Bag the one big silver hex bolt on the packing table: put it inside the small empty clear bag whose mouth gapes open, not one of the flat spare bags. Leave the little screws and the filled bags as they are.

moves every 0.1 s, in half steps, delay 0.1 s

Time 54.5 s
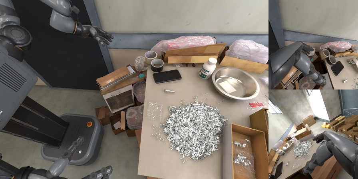C556 R465595259556545569575507434096t517487622i529606624m506607625r482607621e349559192 L459598396575556465483465408096t517513622i529394624m506393625r482393621e349524423

hold
Lm500502500
Lm500519499r501511502
Lm500544486r504542495
Li500501500m500555464r505563468
Lm500542457r504552450
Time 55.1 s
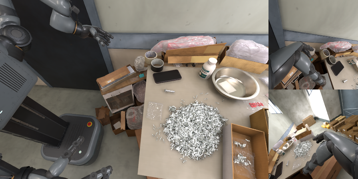C556 R465595259556545569575507434096t517487622i529606624m506607625r482607621e349559192 L459598396576556465483465408086t517513622i529394624m506427617r485422620e349524423

Lm500518469r501524457
hold
Lm500501494r500501493
Lm500501496r500500495
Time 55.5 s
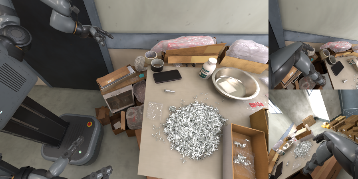C556 R465595259556545569575508434096t517487622i529606624m506607625r482607621e349559192 L459598396576556465483465408071t517513622i529395624m506456578r487461571e349524423

L501500498498500499500r500499496
L505500493494500500500m500500498
L512498485484498499500
L520496473473496497500
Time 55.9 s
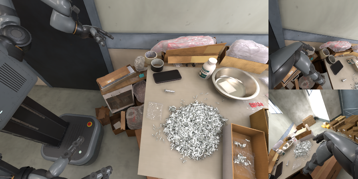C556 R465595259557545569575508434096t517487622i529606624m506607625r482607621e349559192 L459598395576554463483462409071t517513622i529395624m506456575r487460567e349524423

L528496463461496495500
L535492453451494496500
L541486442440492496500
L548478434431490497500
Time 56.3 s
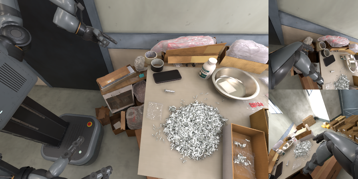C556 R465595259557545569575507434096t517487622i529606624m506607625r482607621e349559192 L467595384579535450486431429071t517513622i529395624m506456575r487460567e356530430

L556468431422488498500
L562458431413486499500
L569450431404484501500
L574442435397482504500
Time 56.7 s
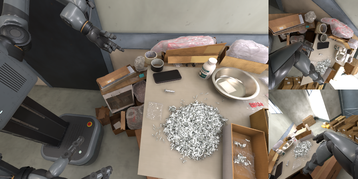C556 R465595259557545569575507434096t517487622i529606624m506607625r482607621e349559192 L480585369585502447492402483071t517513622i529395624m506456575r487460567e369540437

L579438443392480511500
L588436454388478516500
L595438465385474519500
L600446480384472523500
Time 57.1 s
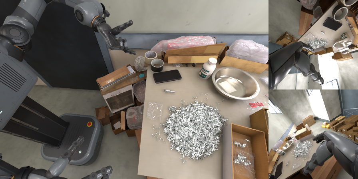C556 R465595259557545569575507434096t517487622i529606624m506607625r482607621e349559192 L499571360594478472499420560071t517513622i529395624m506456575r487460567e386554440

L605460490384472527500
L608480500385470532500
L607502503388470537500
L604526505393470541500e577576457
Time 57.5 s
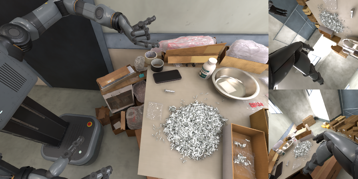C556 R465595259557545569575507434096t517487622i529606624m506607625r482607621e349559192 L520566360599491504495482598071t517513622i529395624m506456575r487460567e400566437

L599552503398468545500e571576449
L589574495405468547500e565574440
L575590486413468548500e555562439
L561604477422470547500
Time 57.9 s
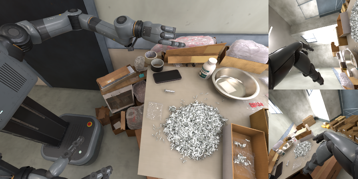C556 R465595259557545569575507434096t517487622i529606624m506607625r482607621e349559192 L542583360590540517463550578071t517513622i529395624m506456575r487460567e418584422

L548606466431472546500
L535606459437472546500
L522602455447474543500
L510594453457478538500
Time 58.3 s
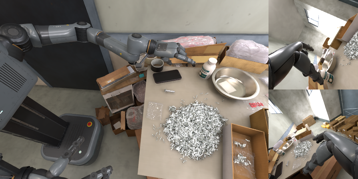C556 R465595259557545569575508434096t517487622i529606624m506607625r482607621e349559192 L549607351568574505431560540071t517513622i529395624m506456575r487460567e426594409

L501582454465482534500
L497568461471484528500e513514462
L496552469479488522500
L495536477486492516500
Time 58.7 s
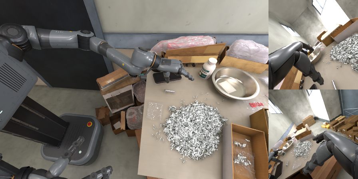C556 R465595259557545569575507434096t517487622i529606624m506607625r482607621e349559192 L548623342550586494415550519071t517513622i529395624m506456575r487460567e429598400

L496520486492496510500
L499508497497498503500
L498500499
hold
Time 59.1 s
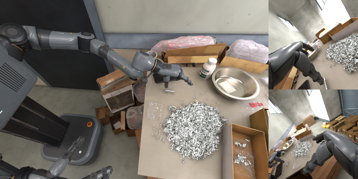C556 R465595259556545569575508434096t517487622i529606624m506607625r482607621e349559192 L548626340546588492413547515071t517513622i529395624m506456575r487460567e429599398

hold
L503506497t500497501i499508502
L506514494t500492502i499510502
L508526488500502500500t500488502i499508501
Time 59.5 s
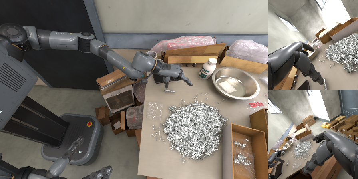C556 R465595259557545569575508434096t517487622i529606624m506607625r482607621e349559192 L548627340546588492413547515067t517512622i529399625m506456575r487460567e429600398

L513534486t500492501i500505500
L512536485500502500500t500496500
L510534489500502500500t500499500i500503500
L506532494t500491501i499510501m500500498r500500498
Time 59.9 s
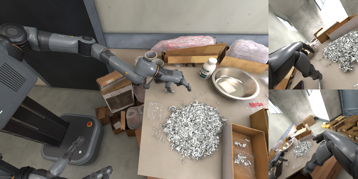C556 R465595258557545569575508434096t517487622i529606624m506607625r482607621e349559192 L551635337546588491413547517053t517501624i528407625m506456575r487460567e430603391

L501526496t500499500i500501500m500499500r500500499
L500518500t500494500i500506500m500500499r500500498
L500512500t500504499i501495499m500500501r500500501
L499506502
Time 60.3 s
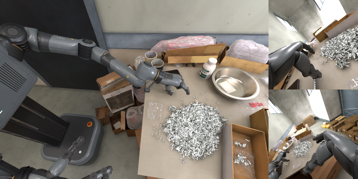C556 R465595259556545569575508434096t517487622i529606624m506607625r482607621e349559192 L551639336546588491413547517046t517496624i527412625m506456574r487460566e430605389

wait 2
L500500500
hold
L500502500
L500504500
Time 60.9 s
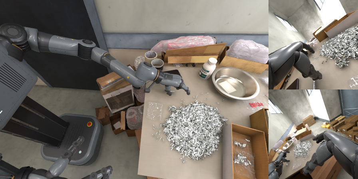C556 R465595259556545569575508434096t517487622i529606624m506607625r482607621e349559192 L551640336546588491413547517053t517501624i528407625m506456575r487460567e430605389

L500506500
L500508500
L500510500
L500510500
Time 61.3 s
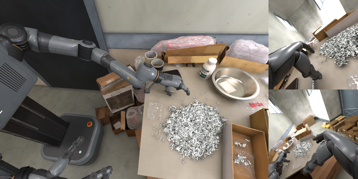C556 R465595259556545569575508434096t517487622i529606624m506607625r482607621e349559192 L551642336546588491413547517053t517501624i528407625m506456575r487460567e429606388

L500510500
L498510499
L498510499
L500500500
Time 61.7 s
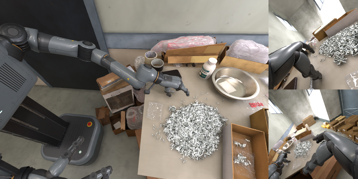C556 R465595259557545569575507434096t517487622i529606624m506607625r482607621e349559192 L551643336546588491413547517051t516500624i528407625m506456575r487460567e429606388

hold
hold
hold
hold
hold
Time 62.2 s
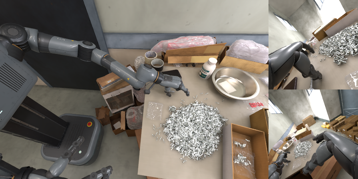C556 R465595259556545569575508434096t517487622i529606624m506607625r482607621e349559192 L551643336546588491413547517052t517500624i528407625m506456575r487460567e429606388

L504498506
L511496512
L516496520
L517498525
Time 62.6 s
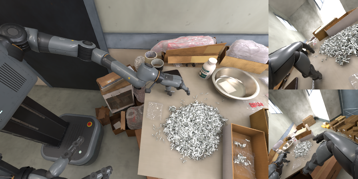C556 R465595259557545569575508434096t517487622i529606624m506607625r482607621e349559192 L553642338546588491413547517052t517501624i528407625m506456575r487460567e429606388

L515500531
L510500531
L506500532
L502498530
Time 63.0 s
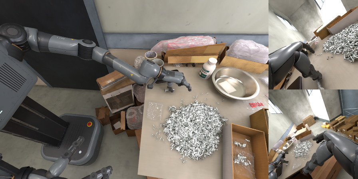C556 R465595259556545569575508434096t517487622i529606624m506607625r482607621e349559192 L555642344546588491413547517052t517501624i528407625m506456575r487460567e430604388

L498490523
L498482512
L499478502
L501480496
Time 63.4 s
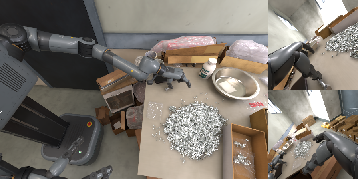C556 R465595259556545569575508434096t517487622i529606624m506607625r482607621e349559192 L555639348546588491413547517052t517501624i528407625m506456575r487460567e430602392

L500486494
hold
hold
hold
L497500503501502503500t500495498i500506495
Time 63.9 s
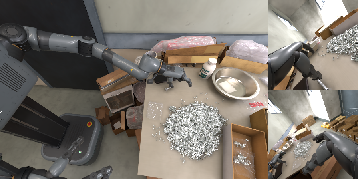C556 R465595259556545569575508434096t517487622i529606624m506607625r482607621e349559192 L555638347546588491413547517052t517501624i528407625m506456575r487460567e430602392

L492498506504506508500t500491493i499512487
L485498507505512515500t500487486i499513485
L478498509507514522500t500488486i499511489
L474498514510516527500t500490491i499510496
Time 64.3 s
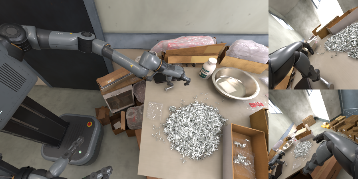C556 R465595259556545569575508434096t517487622i529606624m506607625r482607621e349559192 L552638349537593492411537525031t517487611i527423610m506456575r487460567e431595397

L472498514511520529500t500491496i500503499
L472498514511520529500t500497499i500504500
L473496512511518529500t500496500
L475498512509518529500t500498500
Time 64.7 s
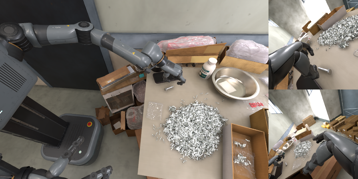C556 R465595259557545569575508434096t517487622i529606624m506607625r482607621e349559192 L546638352516599496410516540020t517479608i526429609m506456575r487460567e434585398

L476496509508518526500t500501500
L481498506506514519500t500499499i500504499m500500499r500500499
L488498504504508512500i500501500m500500501r500499500
Li500502499m500501500r500500499
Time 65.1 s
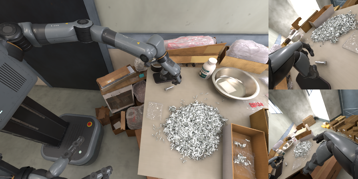C556 R465595259557545569575508434096t517487622i529606624m506607625r482607621e349559192 L541637354501600499413501549017t517478607i526432608m506456574r487460566e435582395

L498500499t500499500i500498500m500500501r500500501
hold
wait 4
Rt505503501i500503499
Rt534523502i501509496m500508499r500503499
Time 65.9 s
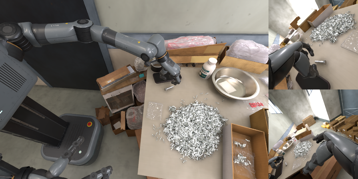C556 R465595259556545569575508434096t517487622i529606624m506607625r482607621e349559192 L541637354501600500413501549017t518477607i526430608m506456575r487460567e435582395

Rt557553490i503524486m500520496r499512495
Rt553580469i504531477m500537484r498524488
Rt516589454i503529476m500535480r497527484
Rt487566462i502515485m500519487r497524482
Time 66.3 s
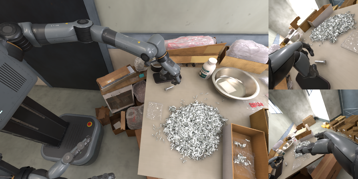C556 R465595259556545569575508434067t581550605i532632608m506637615r480625613e349559192 L541637354501600500413501549017t518477607i526430608m506456575r487460567e435582395

Rm500510490
Rt489510496i500500499m500503497
Rt496497506i500497503m500479515r501492507
Rt491489513i498485512m500421518r505446522
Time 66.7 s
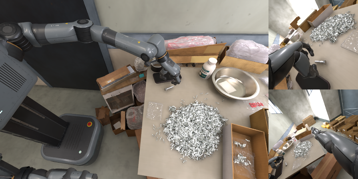C556 R465595259557545569575508434029t564600576i533639601m506651603r478643599e349559192 L541637354501600500413501549017t518477607i526430608m506456575r487460567e435582395

Rt481484516i498481514m500394480r509404499
Rt473484511i498481512m500419443r507410457
Rt479489505i499489506r503450443
Rt491492500i499493503r500488463
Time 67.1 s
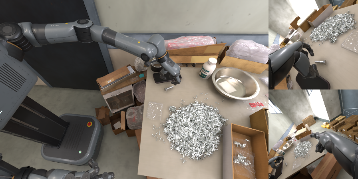C556 R465595259556545569575508434000t547587595i530617618m506544592r487548600e349559192 L541637354501600500413501549017t518477607i526430608m506456575r487460567e435582395

Rt497493497i500497501m500500493
Rt498492494r500500494
Rt498493497i500502499r500501496 L499504497500504500500
Rt498495499i500503498r500501497 L498512495500508500500
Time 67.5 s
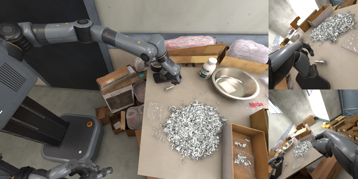C556 R465595259556545569575508434000t537580596i529608623m506540565r487537561e349559192 L541637354501600500413501550017t518477607i526430608m506456575r487460567e435582395

Rt499498499 L497526490500514500500
Rt499499499i500503498 L499540485500522500500
L499546485502522501500
L500540489502512501500
